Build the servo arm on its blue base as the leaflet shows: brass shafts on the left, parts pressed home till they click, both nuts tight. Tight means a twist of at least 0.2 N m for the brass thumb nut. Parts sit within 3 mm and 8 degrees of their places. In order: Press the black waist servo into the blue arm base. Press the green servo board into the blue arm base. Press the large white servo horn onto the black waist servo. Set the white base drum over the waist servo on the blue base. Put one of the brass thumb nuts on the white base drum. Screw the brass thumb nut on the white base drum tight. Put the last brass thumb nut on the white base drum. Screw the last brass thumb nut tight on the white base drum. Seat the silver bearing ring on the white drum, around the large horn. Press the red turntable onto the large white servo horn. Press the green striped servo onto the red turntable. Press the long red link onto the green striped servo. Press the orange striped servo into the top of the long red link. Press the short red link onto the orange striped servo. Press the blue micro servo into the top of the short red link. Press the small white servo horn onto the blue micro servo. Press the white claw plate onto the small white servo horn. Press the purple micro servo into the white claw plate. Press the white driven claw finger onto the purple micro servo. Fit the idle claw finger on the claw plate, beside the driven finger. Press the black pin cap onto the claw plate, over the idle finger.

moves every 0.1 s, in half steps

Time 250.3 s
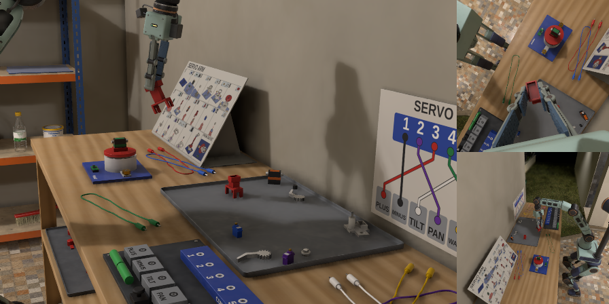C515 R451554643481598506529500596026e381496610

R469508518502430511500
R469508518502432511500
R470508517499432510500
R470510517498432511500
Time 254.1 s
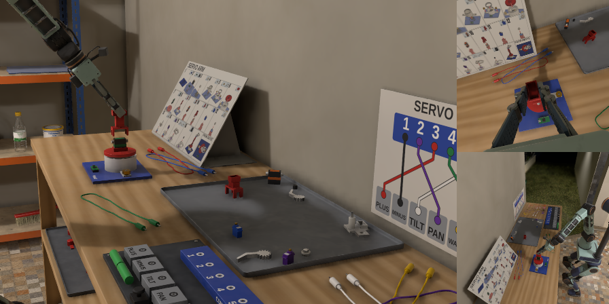C515 R416583697557579523538500407026e351484609

R498506501
R497510502
R498510501
R500510500
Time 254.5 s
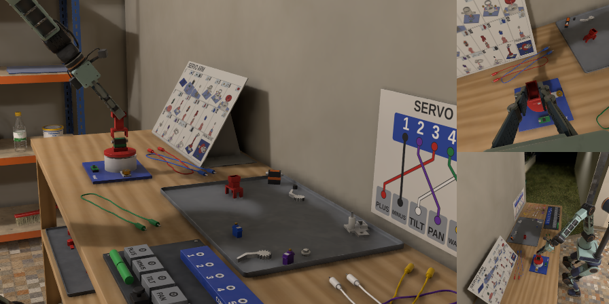C515 R415584697557579523538500407026e352484610

R500510500
R500510500
R500510500
R500510500
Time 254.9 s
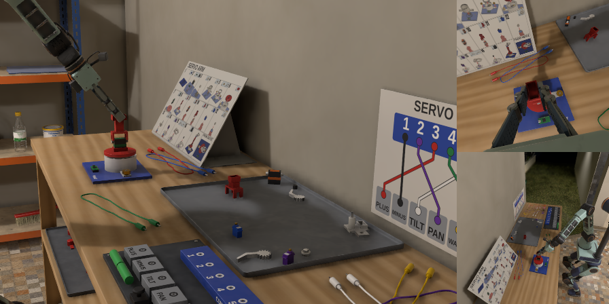C515 R415587697557579523538500407026e353484611

R500510500
R499510498
R499510498
R500510500
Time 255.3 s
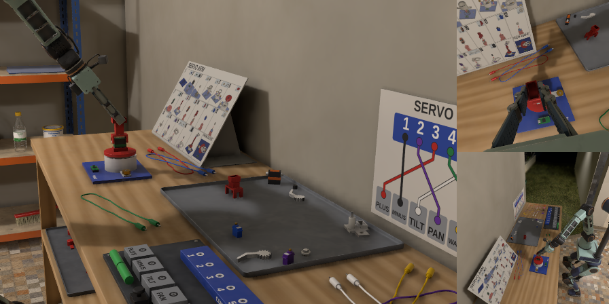C515 R415589697557579523538500407026e353485612

R500512500
R500508500
hold
R500500500
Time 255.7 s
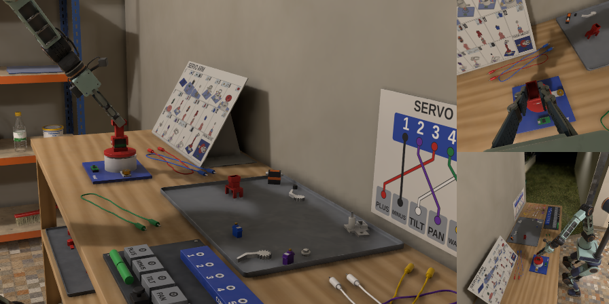C515 R415591697557579523538500407026e354485612

hold
hold
R500508500
R503514501
R503520501
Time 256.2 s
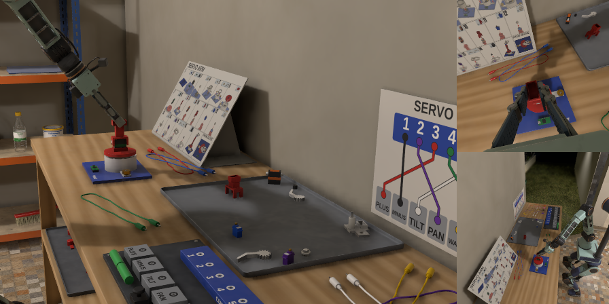C515 R415591697557579524538500407026e354485613

R503524501
R503524501
R503522501
R502514499498500501500
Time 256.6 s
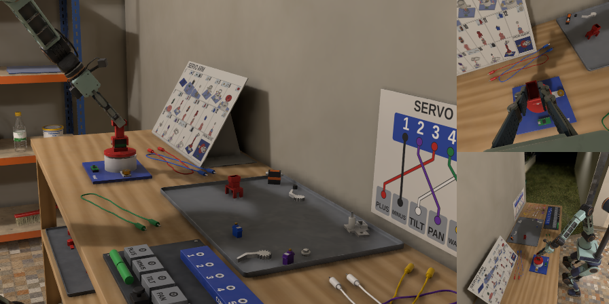C515 R415591697557578524538500407026e354485613

R502506499
R500500500
R500494500
hold
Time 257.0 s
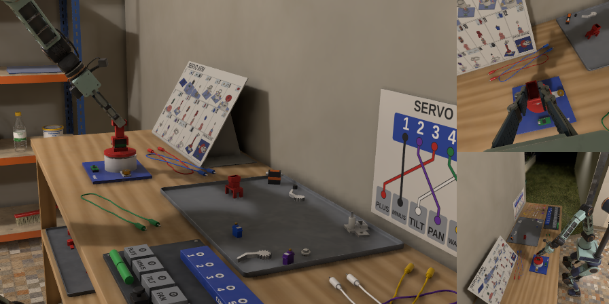C515 R415591697557579524538500407026e353485613

R499494498
hold
hold
R499498498500500500500
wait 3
R500500500500500500500
hold
hold
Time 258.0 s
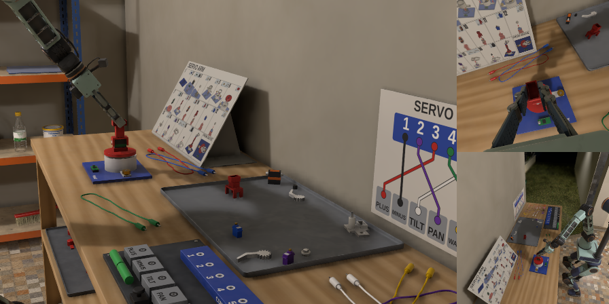C515 R415591697557579524538501407026e353485613

hold
R500500500500500500510
hold
hold
hold
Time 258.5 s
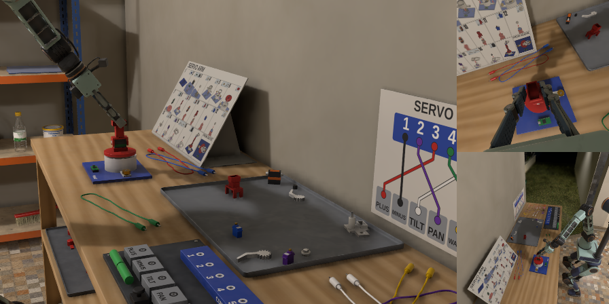C515 R416591697557579524538501407036e353485612

R499494498
R499474498
R506456498
R536460493499502498500
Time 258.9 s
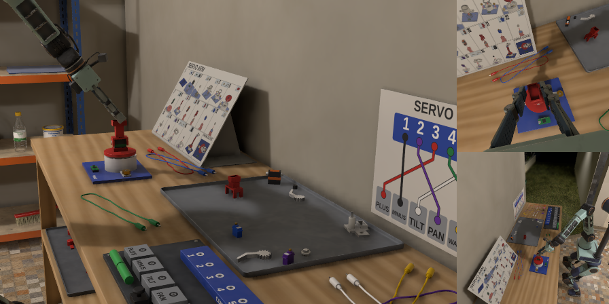C515 R416586697557579524538501407036e352484610

R571474485499504498500
R599494480500508500500
R614504474502510496500
R617514475503512493500
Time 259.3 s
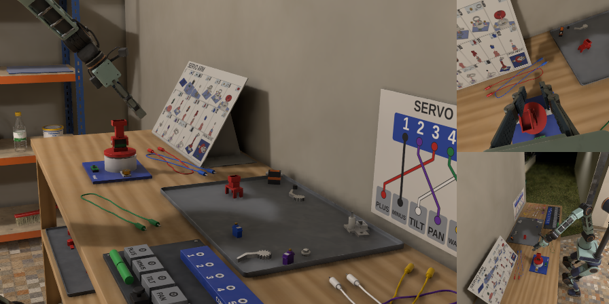C515 R435583693559578521533500406036e358486611

R619516474503514493500
R620518473502516492500
R618520472502518492500
R617522475502518492500
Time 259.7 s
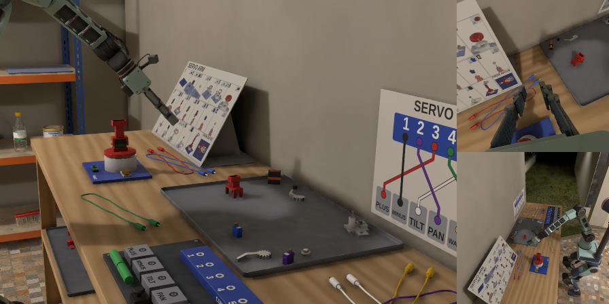C515 R461587687565575514521500402036e369492616

R617524475502518492500
R618524472501518490500
R614526474501518490500
R615526476501518490500
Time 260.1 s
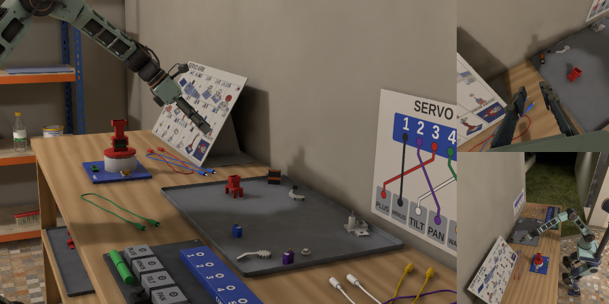C515 R486592681570571505508500400036e382502623

R617530475502518492500
R615532476502516492500
R615534476501516490500
R614536477499514491500
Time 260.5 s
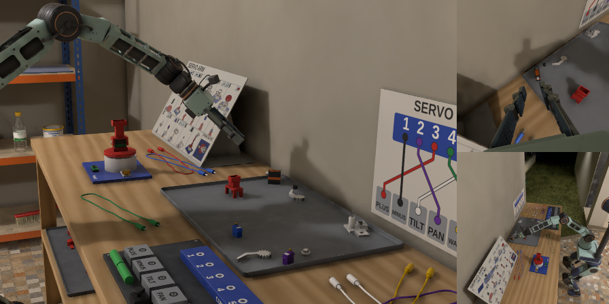C515 R511599676573568496495500400036e397518628

R609540478500512493500
R599542480500510493500
R580540487500506493500
R555536493
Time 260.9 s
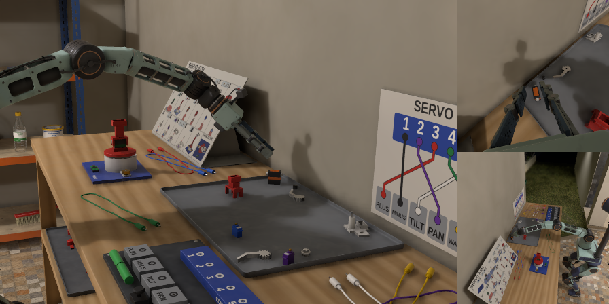C515 R532607671575565490487499401036e409542630

R534532495
R516524499501500497500
R504518502
hold
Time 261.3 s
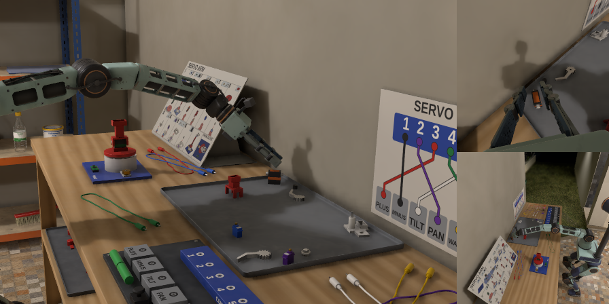C515 R537613670576565489486500401036e412551630

hold
hold
R500502500
R500512500
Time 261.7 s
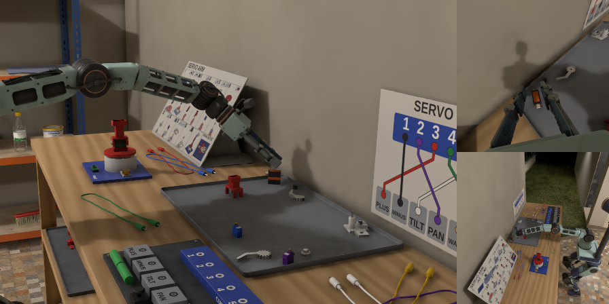C515 R537613670576564490486500401036e412551630

R500522500
R500530500
R500530500
R500528500
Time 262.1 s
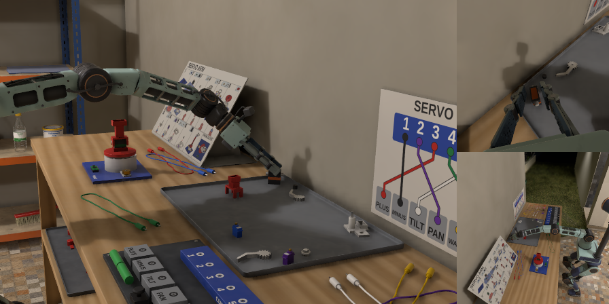C515 R537619670576564489486500401036e412554631

R499524498
R499518498
R500512500
hold
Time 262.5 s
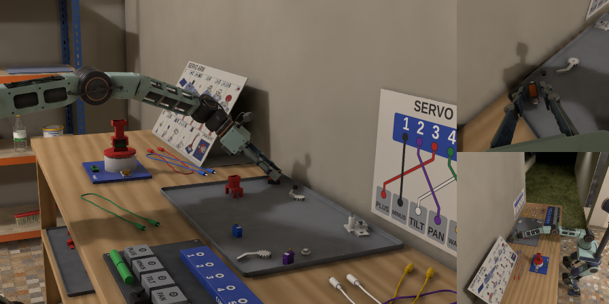C515 R537623670576564489486500401036e412556631

hold
R500500500500500500464
hold
hold
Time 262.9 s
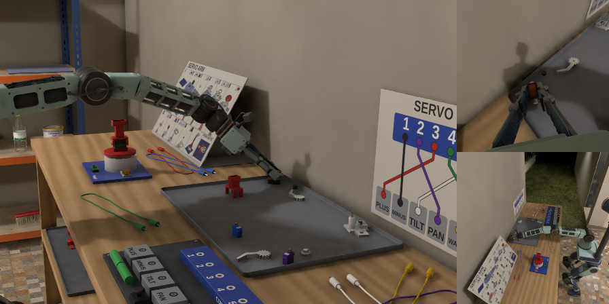C515 R537623670576564489486500401020e412556631

hold
hold
hold
hold
hold
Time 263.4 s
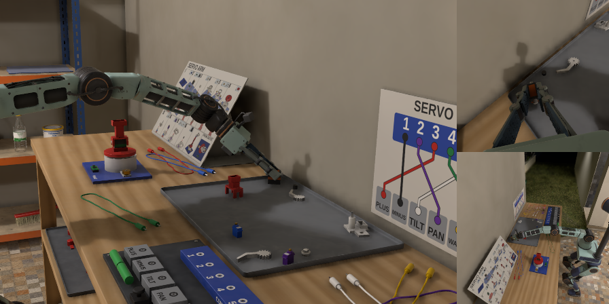C515 R537623670576564490486500401019e412556631

R497478499
R491456501
R469436508500498500500
R444432512500496500500
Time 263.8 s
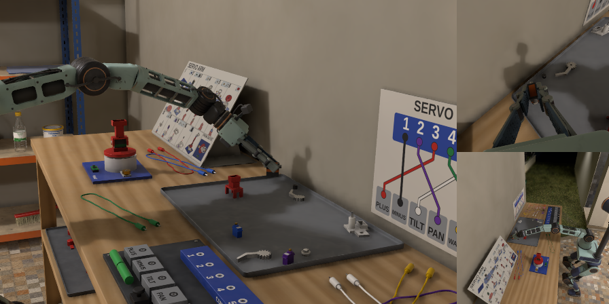C515 R534615671576564490487500401019e410547631

R419430518500492500500
R404434521501490502500
R394440523499488503500
R387446525499486503500
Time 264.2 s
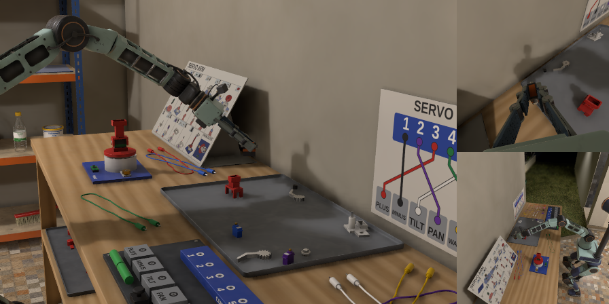C515 R514601675577564497495501400019e396520631

R387452525498486501500
R389454526498486501500
R385456528499484503500
R384460527499482503500
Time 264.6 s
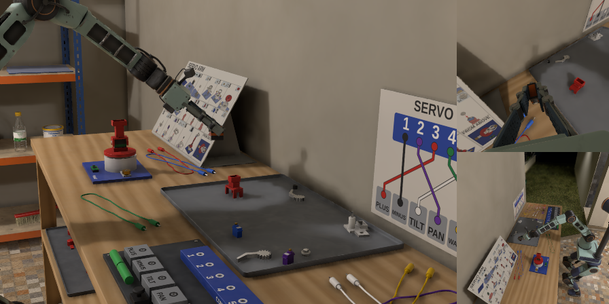C515 R490591681577564506507501400019e379502628

R384462527498482501500
R383464529498482501500
R382466531498484501500
R382468531498484501500
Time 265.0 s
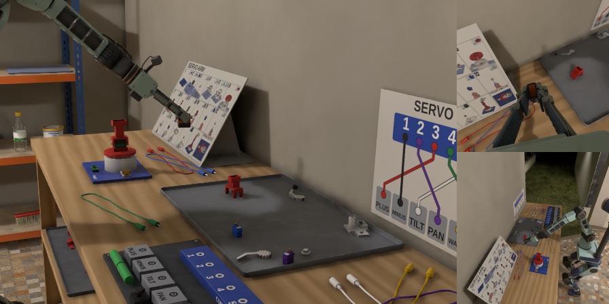C515 R464583686575564516521500402019e363491620

R383470529499484503500
R383474529499484503500
R382476531500484500500
R382480531500486500500
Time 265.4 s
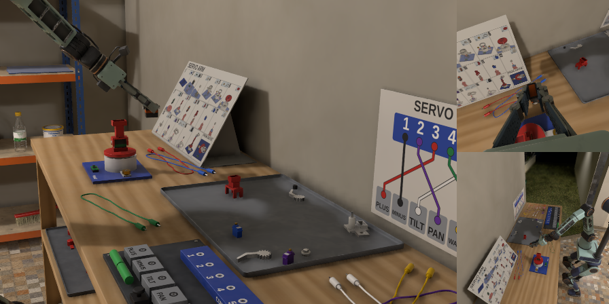C515 R439577692573564525532500405019e351484611

R391488527498490501500
R405496525498492501500
R430508521
R454516513
